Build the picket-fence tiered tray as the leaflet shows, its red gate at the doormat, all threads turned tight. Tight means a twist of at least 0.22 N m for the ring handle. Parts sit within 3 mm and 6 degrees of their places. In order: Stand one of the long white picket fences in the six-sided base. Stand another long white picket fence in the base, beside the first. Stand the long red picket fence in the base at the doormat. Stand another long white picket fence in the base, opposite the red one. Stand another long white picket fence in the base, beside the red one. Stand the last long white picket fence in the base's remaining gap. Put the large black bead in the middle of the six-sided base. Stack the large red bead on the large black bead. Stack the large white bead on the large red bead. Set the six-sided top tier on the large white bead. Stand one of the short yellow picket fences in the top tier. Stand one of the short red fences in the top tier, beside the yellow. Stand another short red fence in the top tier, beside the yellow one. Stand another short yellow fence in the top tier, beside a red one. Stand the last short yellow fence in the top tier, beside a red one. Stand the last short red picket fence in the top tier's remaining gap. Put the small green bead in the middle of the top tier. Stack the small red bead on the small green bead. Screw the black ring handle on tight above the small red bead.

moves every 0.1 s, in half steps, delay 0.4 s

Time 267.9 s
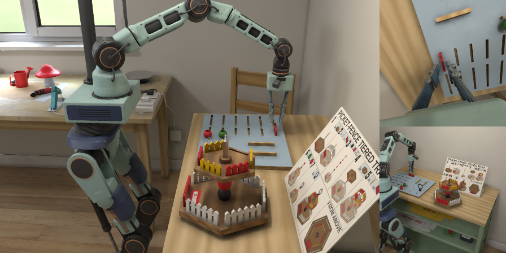C524 R584655608499600500400499510024e505547612

R500514500
R500528500
R500540498
R500540498
R500532500
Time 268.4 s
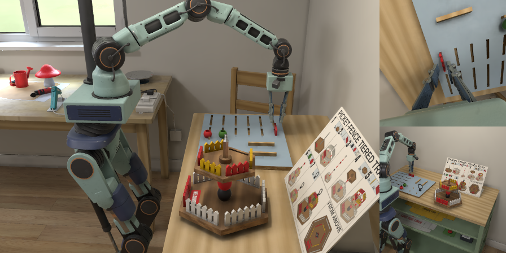C524 R584655608500600500400500509024e505547612

R500520500
R502508500
R500504500
hold
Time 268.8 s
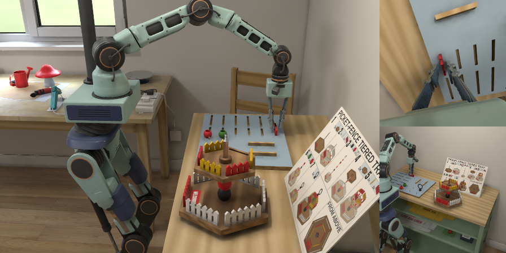C524 R584662608499600500400499510024e506551612

hold
hold
R500500500498500500476
hold
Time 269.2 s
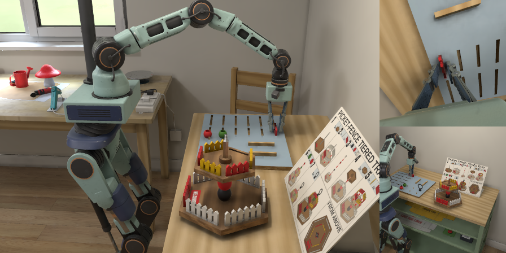C524 R584665608500600500400500509024e507552612

R500500500500500500500
hold
hold
hold
hold
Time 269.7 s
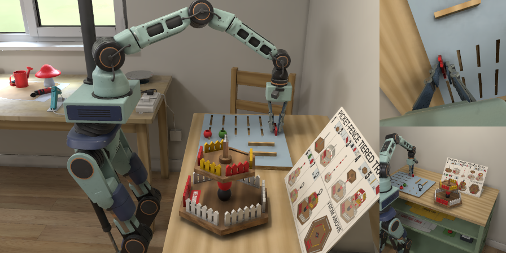C524 R584665608500600500400500509014e507553612

hold
R500480500
R496460494500498500500
R484444469500492500500
